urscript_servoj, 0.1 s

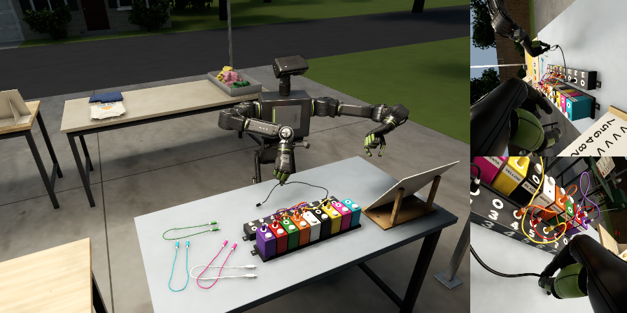R joints 105 25 -103 95 64 -82 71, 560 -105 116, -2 -23 -97, 100 -4 -1, 0, tips 16 40 125, 17 49 125, 6 45 63, -10 43 56, -22 42 51. L joints 86 64 -63 83 120 -69 -99, 567 304 243, 70 -15 -70, 20 98 -1, 13, tips 15 -27 124, 15 -67 125, 6 -44 74, -10 -40 66, -22 -39 60. Torso joints 359. Base. Camera 1755 -349 935, -87 3 -49, 5 100 -4
servoj([1.8288, 0.4290, -1.8048, 1.6548, 1.1154, -1.4295, 1.2476]) # right
rq_move(255) # right
set_thumb([0.016, 0.040, 0.125]) # right
set_index([0.017, 0.049, 0.125]) # right
set_middle([0.006, 0.045, 0.063]) # right
set_ring([-0.010, 0.043, 0.056]) # right
set_little([-0.022, 0.042, 0.051]) # right
servoj([1.5095, 1.1093, -1.0964, 1.4462, 2.0998, -1.2059, -1.7240]) # left
rq_move(220) # left
set_thumb([0.015, -0.027, 0.124]) # left
set_index([0.015, -0.067, 0.125]) # left
set_middle([0.006, -0.044, 0.074]) # left
set_ring([-0.010, -0.040, 0.066]) # left
set_little([-0.022, -0.039, 0.060]) # left
set_torso([0.359])
set_base([0.000, 0.000, 0.0000])

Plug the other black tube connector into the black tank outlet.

servoj([1.7936, 0.3702, -1.8500, 1.6368, 1.0703, -1.4128, 1.2872]) # right
set_thumb([0.017, 0.055, 0.120]) # right
set_index([0.019, 0.036, 0.120]) # right
set_middle([0.007, 0.045, 0.062]) # right
set_ring([-0.011, 0.043, 0.056]) # right
set_middle([0.006, -0.044, 0.073]) # left
set_little([-0.021, -0.039, 0.059]) # left
set_base([0.000, 0.000, -0.0001])
